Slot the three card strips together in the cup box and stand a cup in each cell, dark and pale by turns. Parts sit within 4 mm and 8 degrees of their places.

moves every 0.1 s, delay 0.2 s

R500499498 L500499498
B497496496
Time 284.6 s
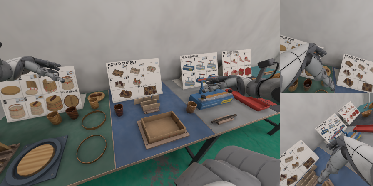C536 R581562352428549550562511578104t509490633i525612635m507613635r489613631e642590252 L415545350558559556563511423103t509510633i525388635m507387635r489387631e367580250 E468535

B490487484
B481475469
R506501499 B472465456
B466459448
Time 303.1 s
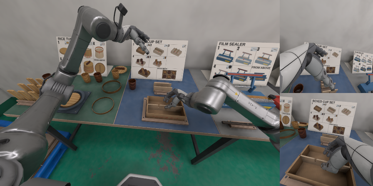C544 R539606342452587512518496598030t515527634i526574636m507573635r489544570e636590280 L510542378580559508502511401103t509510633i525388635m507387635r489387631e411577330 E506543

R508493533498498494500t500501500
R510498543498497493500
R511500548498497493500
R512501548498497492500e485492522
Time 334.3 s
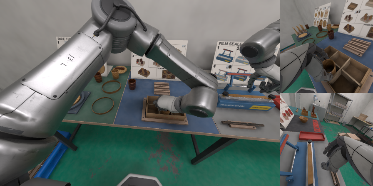C544 R642580342520596520579496438030t515528634i526574636m507573635r489543571e636505271 L535607333516594531588500453047t513484634i527420636m507420635r489453560e484514325 E506543

Rt500499500i500501500m500502500 Lt499489499i499506499m500505499
Rt499495500i500505500m500505500 Lt500496500i500502500m500502500
Rt499492500i500508500m500508500 Lt500501500i500499500m500499500
Rt498490500i500510500m500510500
Rt498489500i500510500m500511500 Li500499500m500499500
Rt498489500i500510500m500511500 Lt500501500i500499500m500499500
Rt498489500i500511500m500511500 Lt500502500i500497500m500497500
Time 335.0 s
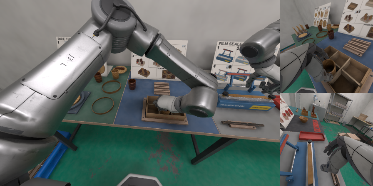C544 R642580342520596520579496438049t513519634i526584636m507584635r489543571e636505271 L535607333516594531588500453051t513486634i527419636m507419635r489453560e484514326 E506543

Ri500508500 Lt499506500i500493500m500492500r500501503
R498499499 L499498499t499508500i499489500m500490500r500501505
R492501500501499500500 L499492499t499509500i499488500m500489500r500501506
R485505502501497500500 L499485499t499505500m500492500r500501506
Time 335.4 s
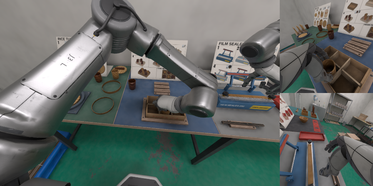C544 R642580342520596520579496438073t511506634i526596636m507596635r489543571e636505271 L535607333516594531588500453060t512490634i527413636m507413636r489454562e484514325 E506543

R472510505501494500500 L496477500t500501500r500502505
R461515507501492500500 L493474503r500502504
R454517509502491500500 L484480510
R453518510502490501500e483501526 L474489517
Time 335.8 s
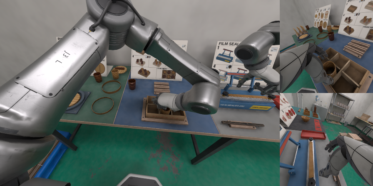C544 R634583344519596522582497443074t511506634i526596636m507596635r489543571e634505276 L535600333516593532588500453076t511496634i526403636m507403636r489456570e480509325 E506543

R453518510502490501500 L464496524
R453518508502490501500 L458499527
R459516507501491501500 L456500528
R467512506501493501500 L456500529
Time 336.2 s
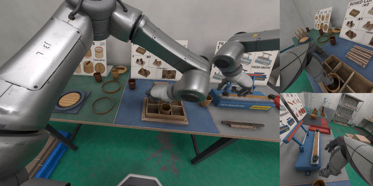C544 R614591349515595527590499455074t511506634i526596636m507596635r489543571e626506287 L523596341517594531588500453075t511495634i526403636m507403636r489457571e465506328 E506543

R477508504501495500500 L457499529
R485505502501497500500 L456499529e458497501
R492502500 L456500528
L455500529
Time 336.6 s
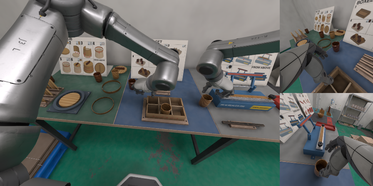C544 R602597351512595530593499464074t511506634i526596636m507596635r489543571e622507293 L505596354517594531588500453075t511495634i526403636m507403636r489457571e446504330 E506543

L455500529
R499498500500499500500 L456499529501500500500
L456500529
R499499499 L456500529
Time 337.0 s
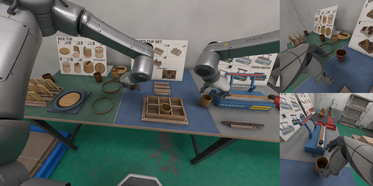C544 R601597351512595530594500465074t511506634i526596636m507596635r489543571e622507294 L486596367517594531588500453075t511495634i526403636m507403636r489457571e427505328 E506543

L456500529e467504491
L456499529
L457499529
L457500528
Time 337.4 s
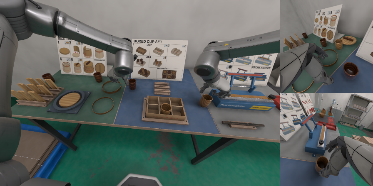C544 R601597351512595530594500465074t511506634i526596636m507596635r489543571e622507294 L468597380517593531588500453075t511495634i526403636m507403636r489457571e412506324 E506543

L456500529
L456499529
L456499529e481508493
L457499529e484508494
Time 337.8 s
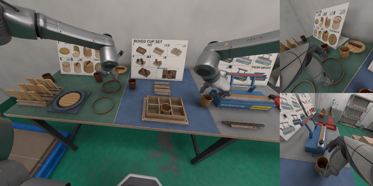C544 R601597351512595530594500465074t511506634i526596636m507596635r489543571e622507294 L449597393517594531588500453075t511495634i526403636m507403636r489457571e400510319 E506543

L458500528e486510496
L458500528e488511497
L463499525
L470499520
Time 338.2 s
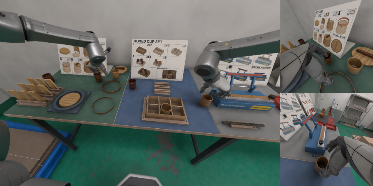C544 R601597351512595530594500465074t511506634i526596636m507596635r489543571e622507294 L431597405517594531588500453075t511495634i526403636m507403636r489457571e394513317 E506543

L480498513
L489498508
L496498504
hold
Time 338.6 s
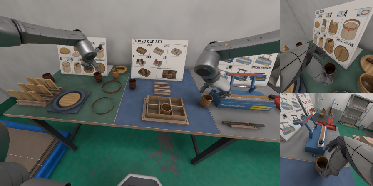C544 R601597351512595530594499465074t511506634i526596636m507596635r489543571e622507293 L419598413517594531588500453075t511495634i526403636m507403636r489457571e391516316 E506543

hold
hold
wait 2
R501499499
R502500499 L502499498
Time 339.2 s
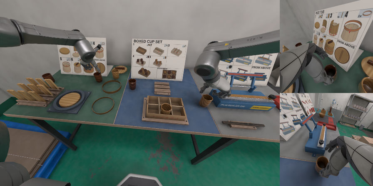C544 R601597351512595530594500465074t511506634i526596636m507596635r489543571e622507294 L418597414517593532588500453075t511495634i526403636m507403636r489457571e391516316 E506543

hold
L502498499
hold
hold
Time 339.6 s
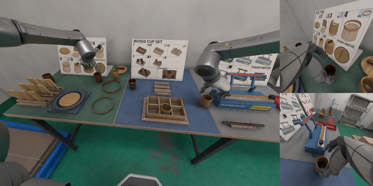C544 R601597351512595530594500465074t511506634i526596636m507596635r489543571e622507293 L419597414517593532588500453075t511495634i526403636m507403636r489457571e392516316 E506543

R501505499t500501500i500499500m500498500
R501512499501501501500t501503500i500496500m500495500
R501518499m500495500
R501521499t501503500i500496500m500495500e496510510 L500499499
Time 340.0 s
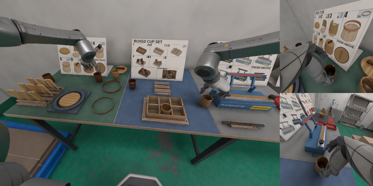C544 R601600351511595531594500465072t511507634i526595636m507594635r489543571e623509294 L419597414517593532588500453075t511495634i526403636m507403636r489457571e392516317 E506543

R501517499t501503500i500496500m500495500
R501511499t501503500i500496500m500495500
R500505498t501504500i500496500m500495500
Rt501504500i500495500m500495500
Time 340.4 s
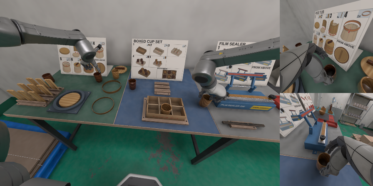C544 R602607351511595531593500464062t512510634i526589636m507587635r489543571e622512297 L419597414517593532588500453075t511495634i526403636m507403636r489457571e392516316 E506543

R500499499t501504500i500495500m500495500
Rt501504500i500495500m500495500
Rt501504500i500494500m500495500
Rt500499500i500494500m500500499
